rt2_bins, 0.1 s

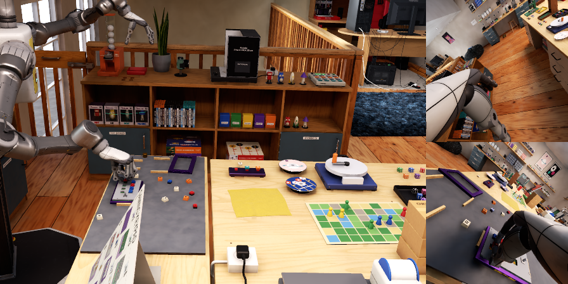R 405 -452 38, 10 -9 -99, 91 -39 13, 1, tips 18 39 122, 19 62 124, 7 49 68, -11 47 60. L 619 213 439, 0 0 -100, -100 0 0, 104, tips 9 10 133, 25 -112 135, 6 -113 135, -11 -113 131. Base. Camera 143 -1939 804, 35 86 -37, 93 -37 4

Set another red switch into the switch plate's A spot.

0 128 128 128 128 128 128 255 128 128 128 128 128 128 128 128 128 128 128 128 128 128 128 128 128 128 0 128 128 128 128 128 128 128 128 128 128 128 128 128 128 128
